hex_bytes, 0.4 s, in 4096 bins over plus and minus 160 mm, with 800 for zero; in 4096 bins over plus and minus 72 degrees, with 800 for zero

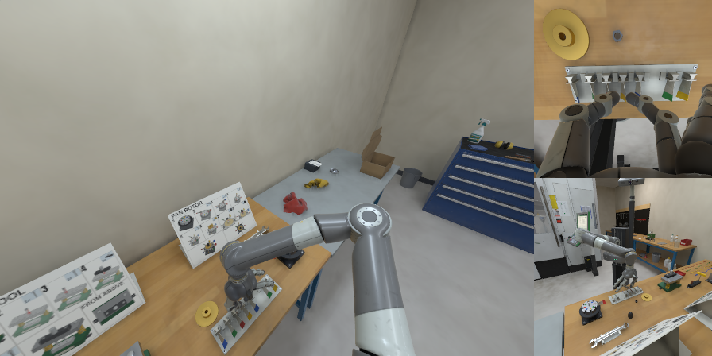R -95 785 339, 0 100 0, 75 0 66, 10, tips 0 -18 176, 30 125 157, 0 15 178, -30 125 157. Base. Camera 878, 0 54 84, 100 0 0

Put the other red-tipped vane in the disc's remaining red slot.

7B567093E80480675DEEC800800800800800800800800800800800800800800800
